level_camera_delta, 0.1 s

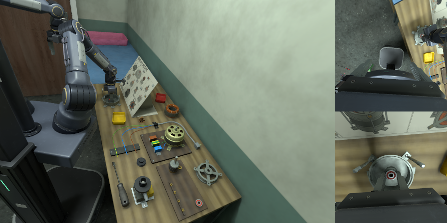R -281 750 1023, 0 100 0, 41 0 -91, 30. L -513 440 950, 0 100 0, 100 0 -8, 110. Base. Camera 780, 11 61 78, 98 -18 0

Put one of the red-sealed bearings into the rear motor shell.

R499502500500500500515 L500500500 B500500500
